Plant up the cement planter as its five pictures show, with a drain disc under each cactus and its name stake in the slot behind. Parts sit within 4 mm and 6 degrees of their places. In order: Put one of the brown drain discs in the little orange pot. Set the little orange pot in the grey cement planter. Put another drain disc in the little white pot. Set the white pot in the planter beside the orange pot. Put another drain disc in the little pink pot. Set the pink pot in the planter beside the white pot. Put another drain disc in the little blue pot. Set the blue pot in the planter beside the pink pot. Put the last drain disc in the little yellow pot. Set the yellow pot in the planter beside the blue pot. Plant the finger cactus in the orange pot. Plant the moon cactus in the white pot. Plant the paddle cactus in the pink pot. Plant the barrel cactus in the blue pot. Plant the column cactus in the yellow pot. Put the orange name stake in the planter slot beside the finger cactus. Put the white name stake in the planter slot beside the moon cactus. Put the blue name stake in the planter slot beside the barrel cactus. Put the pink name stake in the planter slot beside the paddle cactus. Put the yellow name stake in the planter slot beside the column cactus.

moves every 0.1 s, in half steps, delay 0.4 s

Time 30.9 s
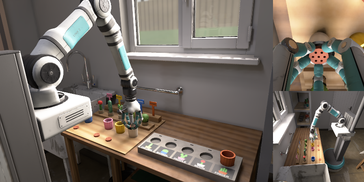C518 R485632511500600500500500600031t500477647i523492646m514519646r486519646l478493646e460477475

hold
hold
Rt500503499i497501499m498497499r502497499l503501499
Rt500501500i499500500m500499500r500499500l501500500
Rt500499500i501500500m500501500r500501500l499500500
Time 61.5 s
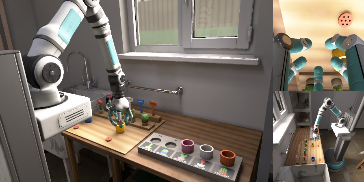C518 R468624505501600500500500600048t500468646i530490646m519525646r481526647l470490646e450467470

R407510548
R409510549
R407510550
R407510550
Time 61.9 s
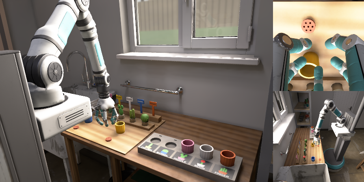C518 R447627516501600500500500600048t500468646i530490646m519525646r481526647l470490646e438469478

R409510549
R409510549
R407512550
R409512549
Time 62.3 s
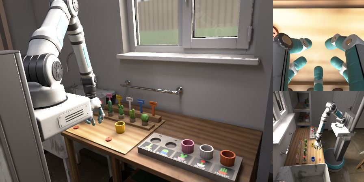C518 R426629528501600500500500600048t500468646i530490646m519525646r481526647l470490646e425473485

R414514546
R424518541
R453528525
R485534508
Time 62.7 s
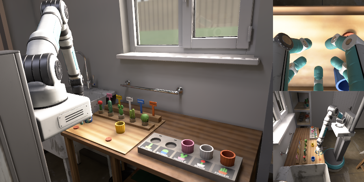C518 R405632539501600500500500600048t500468646i530490646m519525646r481526647l470490646e412479490

R500522497
hold
hold
hold
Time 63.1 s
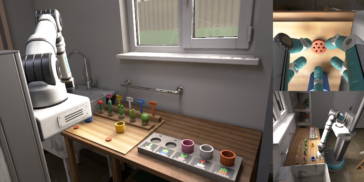C518 R392638546501600500500500600048t500468646i530490646m519525646r481526647l470490646e403487493

R501498499
hold
R503498497
R504498496
hold
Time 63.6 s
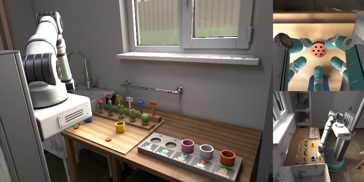C518 R392640546500600500500500600048t500468646i530490646m519525646r481526647l470490646e402490494

hold
hold
R500514500
R499528501
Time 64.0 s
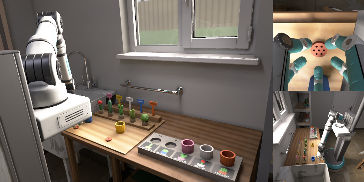C518 R392640546500600500500500600048t500468646i530490646m519525646r481526647l470490646e403490494

R500528500
R501520499
R500510497
hold
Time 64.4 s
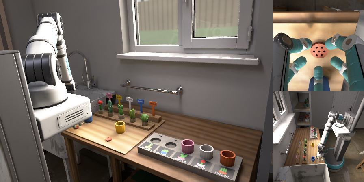C518 R392642546500600500500500600048t500468646i530490646m519525646r481526647l470490646e403491495

hold
Rt500501500i499500500m499499500r501499500l501501500
Rt500504500i496501500m497497500r503496500l504502500
hold
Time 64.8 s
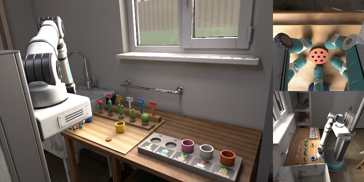C518 R392646547500600500500500600048t500468646i530490646m519525646r481526646l470490646e402495497

Rt500504500i496501500m497497500l504501500
Rt500504500i496501500m498496500r503496500l504501500
Rt500504500i496501500m498496500l504501500
Rt500504500i496501500m498496500r503496500l504501500
Rt500504500i496502500m497497500r503496500l504501500
Rt500502500i496502500m500501500r503496500l499500500
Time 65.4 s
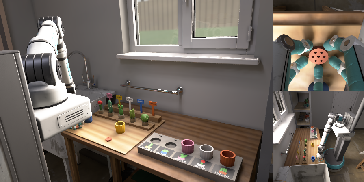C518 R392646547500600500500500600041t500472646i527491646m516523646r483523646l473492646e402495497

Rt500502499i497501499m498497499r502498499l503501499
Rt500505497i493502496m495493496r505494496l508503496
hold
hold
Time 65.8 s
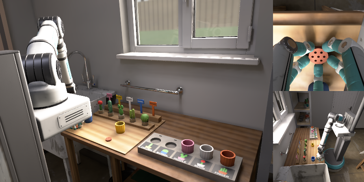C518 R392646547500600500500500600033t500475647i523492647m514520647r486520647l477492647e402495497

hold
R501490496m496495497
R501478496
R500464497
R503452500
R510438512
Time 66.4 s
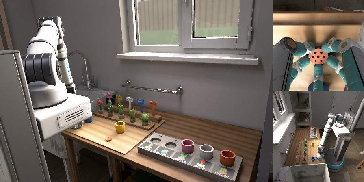C518 R392646547500600500500500600031t500476646i522492646m514519646r486519646l477493646e402495497

R524434527
R539452549
R552474567
R555486570
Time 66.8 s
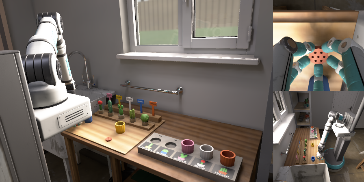C518 R392639547500600500500500600031t500476646i522492646m514519646r486519646l477493646e403489494

R551492563
R534506540
R515520516
R503516503
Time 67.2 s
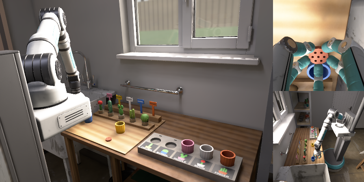C518 R400629558500600500500500600031t500476646i522492646m514519646r486519646l477493646e408487494

hold
hold
hold
hold
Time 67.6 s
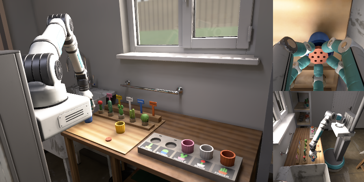C518 R408631568500600500500500600031t500476646i522492646m514519646r486519646l477493646e412494498

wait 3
Rt500502500i497501499m498497499r502497499l503501499
Rt500501500i499500500m500499500r500499500l501500500
Rt500499500i501500500m500501500r500501500l499500500
Rm500501500r500501500
Rt500499499i501500499m500501499r499501499l499500499
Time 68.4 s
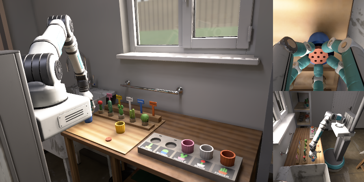C518 R407632568500600500500500600031t500476646i522492646m514519646r486519646l477493646e412494498

Rt500499500i501499500m501501500l499500500
Rt500495500i505498500m503504500r497504500l495498500
Rt500491500i508497500m505507500r495507500l492497500
Rt500488500i511497500m507510500r493510500l489496500
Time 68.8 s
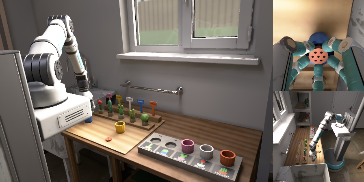C518 R407632568500600500500500600034t500475646i524492646m515520647r485520647l476492647e412494498

Rt500488500i512497500m507511500r493510500l488496500
Rt500490500i511497500m507510500r493509500l489497500
hold
hold
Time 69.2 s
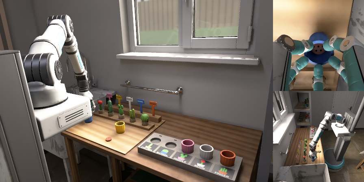C518 R407632568500600500500500600042t500470646i527490646m517523646r483523646l472491646e412494498

hold
R500504497
R500516497
R500524497
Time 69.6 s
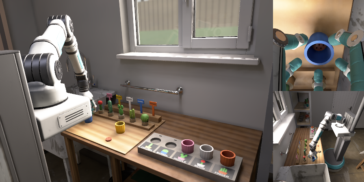C518 R407632568500600500500500600069t500457646i540487646m525534646r475534646l460487646e412494498

R500522500
R501514499
hold
R500498497
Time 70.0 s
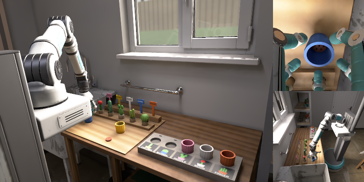C518 R407633568500600500500500600072t500456646i541487646m526536646r474535646l458487646e412495498

hold
hold
Rt500502500i498501500m498498500r502498500l503501500
Rt500504500i496501500m497496500r503497500l504501500
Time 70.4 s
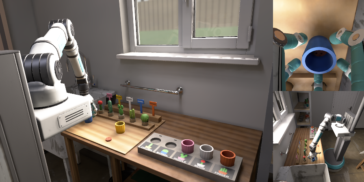C518 R408637568500600500500500600072t500456646i541487646m526536646r474535646l458487646e412498500

hold
Rt500504500i496501500m498496500r502497500l504501500
Rt500504500i497501500m498497500r502497500l504501500
Rt500504500i497501500m498497500r502497500
Rt500504500i497501500m497497500r502497500l504501500
Rt500504501i497501501m497497501r502497501l504501501
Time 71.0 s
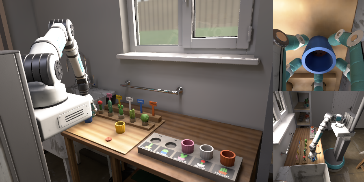C518 R407637568500600500500500600064t500460646i538487646m523533646r476532646l462488646e412498500

Rt500504500i497501500m498497500r502497500
Rt500499500i496501500m501500500r500501500l504501500
Rt500501500i499500500m499499500r501499500l501501500
Rt500505498i494502498m495494497r505494497l507502497
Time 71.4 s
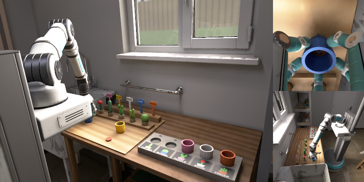C518 R407637568500600500500500600056t500465646i535489646m521529646r478530646l466489646e412498500

Rt500510497i488504496m491489496r508488496l512504495
Rt500512495i484505493m489485493r510486493l516505493
R501484499i485505494m490486494r510487494
R503462497t500511496
R511438488
R526420475
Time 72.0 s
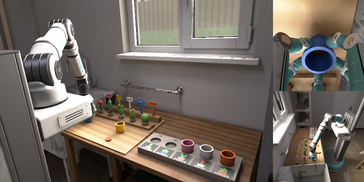C518 R407637568500600500500500600052t500467646i533489646m520528646r479528646l469490646e412498500

R547424461
R567448448
R580474437
R584490433
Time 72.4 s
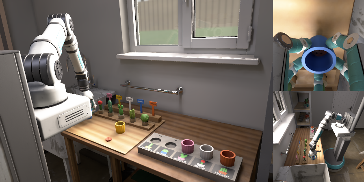C518 R409628566500600500500500600052t500467646i532490646m520527646r480528646l469490646e413492497

R584496433
R584498433
R585500431
R585500431
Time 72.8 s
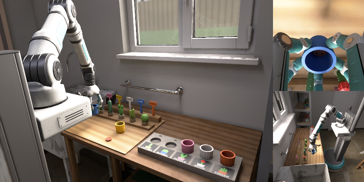C518 R424619555500600500500500600052t500467646i532490646m520527646r480528646l469490646e420479489

R585498431
R584498433
R584498433
R584498433
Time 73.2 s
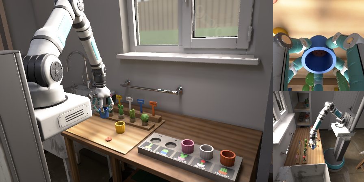C518 R443619541500600500500500600052t500467646i532490646m520527646r480528646l469490646e431473484

R585498434
R584500433
R584500433i485503494
R585498431
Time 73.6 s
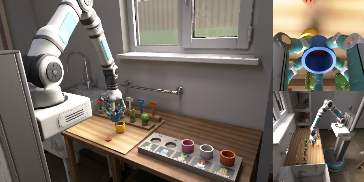C518 R462619526499600500500500600052t500467646i532490646m520527646r480528646l469490646e441469478

R585498431
R584498433
R584500433
R585500434
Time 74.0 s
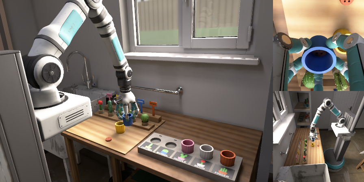C518 R481619512499600500500500600052t500467646i532489646m520527646r480528646l469490646e452468471

R584500433
R584498433
R584498433
R584498433
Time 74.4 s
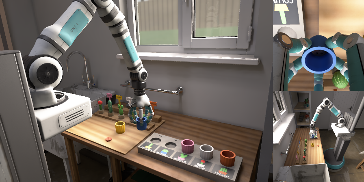C518 R500620498499600500500500600051t500467646i532489646m520527646r480528646l469490646e463468463

R578506436
R570520445
R551532460
R523536481
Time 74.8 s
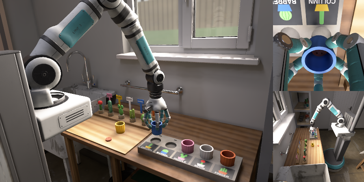C518 R520620483499600500500500600051t500467646i532489646m520527646r480528646l469490646e473471454

R503528494500498497500
R497512500
R497500500500500500500
hold
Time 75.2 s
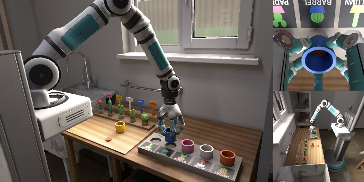C518 R533625473499600500500500600051t500467646i532489646m520527646r480528646l469490646e482477448

hold
R497502497
R496508499
R496512499
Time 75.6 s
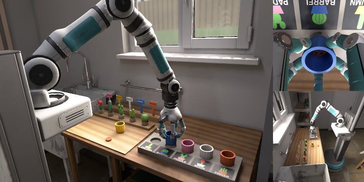C518 R533628473500600500499500600051t500467646i532489646m520527646r480528646l469490646e484480449

R499514499
R500514500
R499514499
R499512499l514505495
